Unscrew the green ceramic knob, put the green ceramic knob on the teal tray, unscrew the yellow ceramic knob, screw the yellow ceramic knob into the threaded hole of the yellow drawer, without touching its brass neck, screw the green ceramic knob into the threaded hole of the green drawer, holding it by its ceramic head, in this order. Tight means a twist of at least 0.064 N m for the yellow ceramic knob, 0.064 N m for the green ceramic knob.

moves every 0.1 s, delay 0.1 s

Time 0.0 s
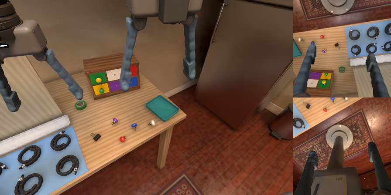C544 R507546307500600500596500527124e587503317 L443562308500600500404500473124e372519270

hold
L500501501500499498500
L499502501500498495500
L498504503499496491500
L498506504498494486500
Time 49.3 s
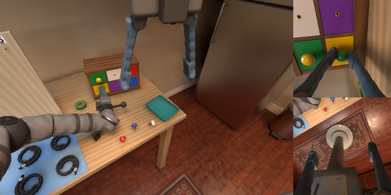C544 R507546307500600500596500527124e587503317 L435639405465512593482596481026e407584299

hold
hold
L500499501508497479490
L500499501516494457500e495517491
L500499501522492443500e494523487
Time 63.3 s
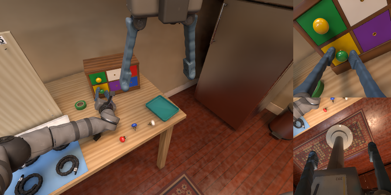C544 R507546307500600500596500527124e587503317 L435639405465512593568571517034e405596292

L501500500476508561500
L500499499477507558500
L500500499484505540500
L500500500
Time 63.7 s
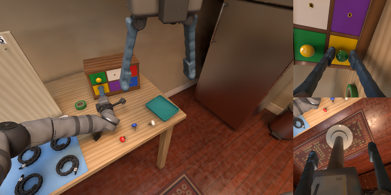C544 R507546307500600500596500527124e587503317 L435639405464511593491598485034e407585298

L500500500497500505500
L500500500499500501485
hold
hold
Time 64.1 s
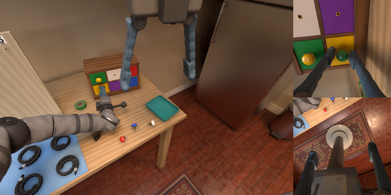C544 R507546307500600500596500527124e587503317 L435639405464512593481596481034e407585299

hold
hold
hold
L500499501501499496500e501498501
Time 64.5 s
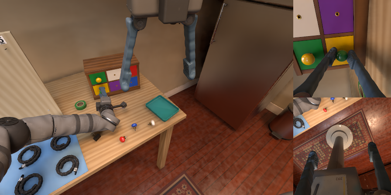C544 R507546307500600500596500527124e587503317 L435639405464512593481596481026e407585298

L500499501508497478500e498506497
L500499501516494458490e495516491
L500499501522493444500e494524486
L500499501523492440500e495526485
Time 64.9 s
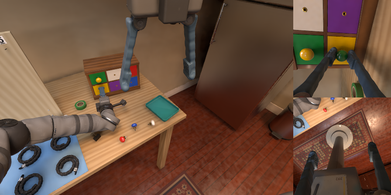C544 R507546307500600500596500527124e587503317 L435639405464512593505599489026e406587297

L500499501524492439500e496526484
L500499501524491439500
L500499501524491440500
L499499501524491440500
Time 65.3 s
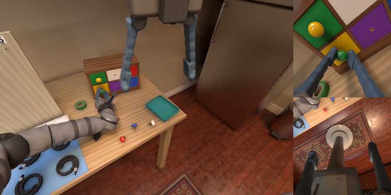C544 R507546307500600500596500527124e587503317 L435639406465513593578558521025e404599290

L499499501524491439500
L499499501524491439500e507524486
L500500501523491439500e509522487
L500500501523491439504e510522486
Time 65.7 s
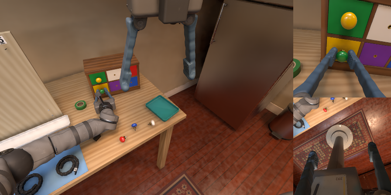C544 R507546307500600500596500526124e587503317 L435639406465512593591480537024e406608284

L500500501523491439500e512523485
L500500501523491439500e514523485
L501499501523491439500e515522485
L501499501522492442504e516520486
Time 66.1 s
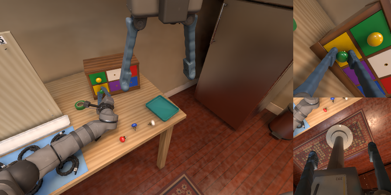C544 R507546307500600500596500527124e587503317 L435639406465513593545415528023e410616278

L501499501516494459500e512514491
L501499501509497478511
L501499501503499492500
hold
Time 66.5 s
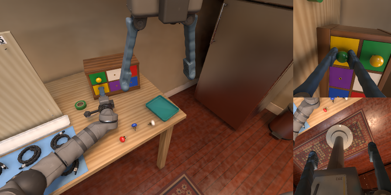C544 R507546307500600500596500526124e587503317 L435640406465512593500401513023e413619276

hold
hold
hold
L500501499498501504500
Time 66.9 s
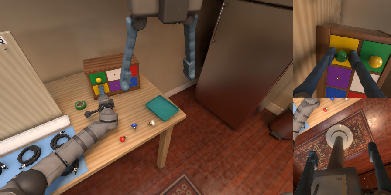C544 R507546307500600500596500527124e587503317 L435639406465512593498401512034e413619276

L500500499491503522500
L500500499484505542500
L500500500479507556500
L500501499477508561500e486477516
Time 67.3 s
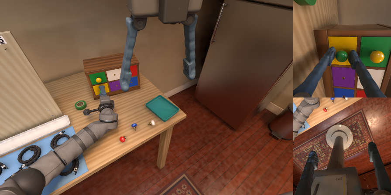C544 R507546307500600500596500527124e587503317 L435639406465512593522405521034e412618277

L500500499476508561500e486475517
L499500499476508561500e488475517
L500500500476508561500e491476516
L500500500476508562500e493475516
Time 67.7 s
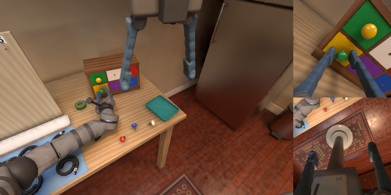C544 R507546307500600500596500527124e587503317 L435639406465512593582456537034e407609283

L500500500476508562500e495475517
L500500499476507562500e497474517
L500500499476507561500
L500500499476508561500
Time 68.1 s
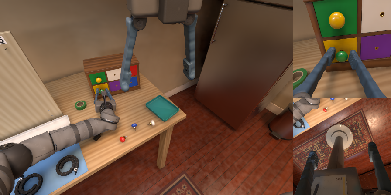C544 R507546307500600500596500527124e587503317 L435639405464512593584546527034e405598291

L500500500476508561500
L500500500476508561500
L501500500476507561500e507472517
L500500499477507558500e508472516
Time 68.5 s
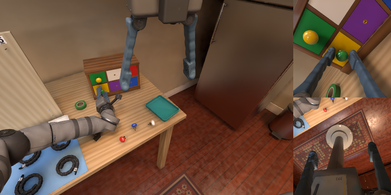C544 R507546307500600500596500527124e587503317 L435639405465511593527596499034e406589296

L500500500484505540500
L500500500492502519500
L500500500497500505500
L500500500499499501485
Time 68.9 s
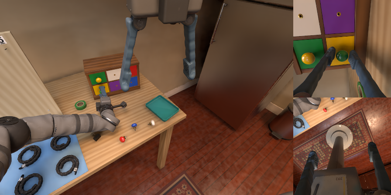C544 R507546307500600500596500527124e587503317 L435639405465511593482597481034e407584299

L500500500500500500500
L500500500
hold
hold
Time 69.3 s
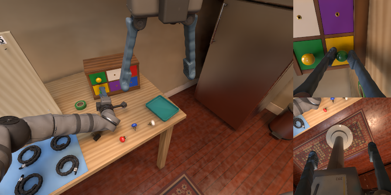C544 R507546307500600500596500527124e587503317 L435639405464512593482596481026e408584299

hold
hold
L500499500500500500490
hold
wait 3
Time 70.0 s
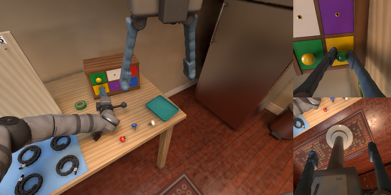C544 R507546307500600500596500527124e587503317 L435639405465511593481596481026e408584299

hold
hold
L500499500507497478500
L500499501515494457500
L500499501521492442500
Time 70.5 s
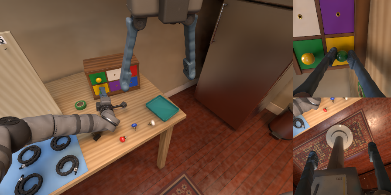C544 R507546307500600500596500527124e587503317 L435639405465511593488598484025e407585298

L500499500523492439500e494525485
L500499500524492439500e495524485
L500499500524492439500
L500499500523492439500
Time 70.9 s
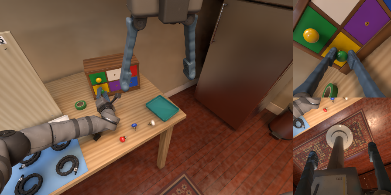C544 R507546307500600500596500526124e587503317 L435639405464512593558580512025e405594293

L500500500523492439500
L500500500523492439500
L500500500524491439500e506524485
L500500501523491439504
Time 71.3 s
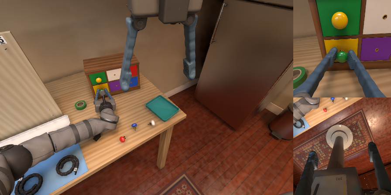C544 R507546307500600500596500527124e587503317 L435639406465513593594501535024e405606285

L500500501523491439500
L501500501523491439500
L501500501524491439500e514522485
L501500500524492439500e514521486
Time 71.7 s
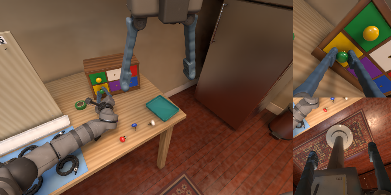C544 R507546307500600500596500526124e587503317 L435639406465513593560427533023e409614280

L502499500522492442504e514519487
L502499500515495459500
L502499500508497478512
hold
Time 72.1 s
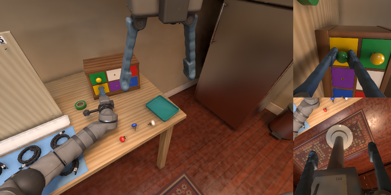C544 R507546307500600500596500526124e587503317 L435640406465513593502401514023e413619276

hold
hold
L500501500498500504500
L500501500492503521500
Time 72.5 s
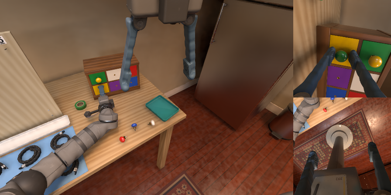C544 R507546307500600500596500527124e587503317 L435639406465512593498401512035e413620276

L501500500484506542500
L500500499478507556500
L500500499476508561500e486477516
L500500499476508561500e487475517
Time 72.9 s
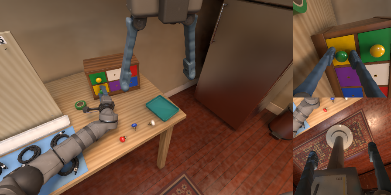C544 R507546307500600500596500527124e587503317 L435639406465512593548417529035e409614280

L499500500476508562500e488475517
L500501500476508561500e492476517
L500500500476508561500e493475517
L499500499476508561500e495475516
